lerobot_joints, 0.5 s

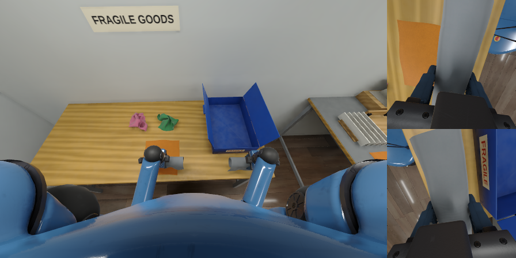R joints 27 -17 126 4 -100 -115, 337 -328 146, 17 -1 -99, 98 -2 17, 56. L joints -10 -19 128 -2 -99 -81, 346 172 148, 17 0 -98, -98 2 -17, 55. Torso joints 790. Base. Head 0 58. Camera 101 -2 902, 53 0 -85, 0 -100 0
{"right_j1.pos": 26.7, "right_j2.pos": -16.6, "right_j3.pos": 126.1, "right_j4.pos": 4.1, "right_j5.pos": -100.3, "right_j6.pos": -114.8, "right_grip.pos": 59, "left_j1.pos": -10.5, "left_j2.pos": -19.0, "left_j3.pos": 128.0, "left_j4.pos": -1.6, "left_j5.pos": -99.1, "left_j6.pos": -80.9, "left_grip.pos": 59, "t1.pos": 790.1, "forward.pos": 0.0, "left.pos": 0.0, "turn_left.pos": 0.0, "pan.pos": -0.1, "tilt.pos": 57.9}

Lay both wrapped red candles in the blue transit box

{"right_j1.pos": 26.7, "right_j2.pos": -17.0, "right_j3.pos": 126.5, "right_j4.pos": 4.2, "right_j5.pos": -100.0, "right_j6.pos": -114.7, "right_grip.pos": 47, "left_j1.pos": -10.2, "left_j2.pos": -19.0, "left_j3.pos": 128.2, "left_j4.pos": -1.5, "left_j5.pos": -99.1, "left_j6.pos": -81.2, "left_grip.pos": 48, "t1.pos": 790.3, "forward.pos": -1.3, "left.pos": -92.2, "turn_left.pos": -0.4, "pan.pos": -0.1, "tilt.pos": 57.9}
